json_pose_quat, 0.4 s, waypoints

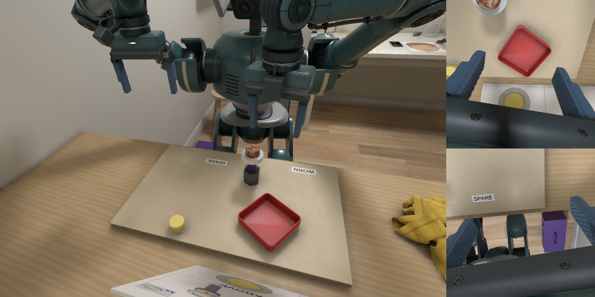R 344 -236 293, 0 0 -100, 0 -100 0, 110. L 429 62 252, 0 0 -100, 32 95 0, 80. Base. Camera 836 33 509, -77 -15 -61, -16 99 -5
{"right": {"position": [0.344, -0.236, 0.293], "rotation": [0.000, -1.000, 0.000, 0.000], "gripper": 0.110}, "left": {"position": [0.429, 0.062, 0.252], "rotation": [0.001, 0.162, 0.987, 0.001], "gripper": 0.080}, "base": [0.000, 0.000, 0.000]}

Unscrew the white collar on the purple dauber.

{"right": {"position": [0.343, -0.236, 0.293]}, "left": {"position": [0.367, 0.021, 0.169], "rotation": [-0.001, 0.402, 0.916, -0.002]}}
